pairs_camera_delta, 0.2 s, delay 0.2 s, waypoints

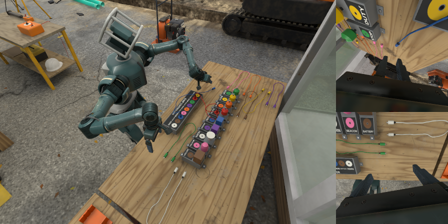R -63 139 895, 4 67 74, -31 71 -63, 110. L 303 -225 1349, 62 16 77, -72 -25 64, 25. Base. Camera 988, -4 -67 -74

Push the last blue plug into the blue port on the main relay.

R: position x=+0 y=+0 z=+0 | L: position x=+39 y=+10 z=+65 rotation rx=+15.9 ry=-0.7 rz=+9.0 | base forward=-1 left=+0 turn_left=+0.0
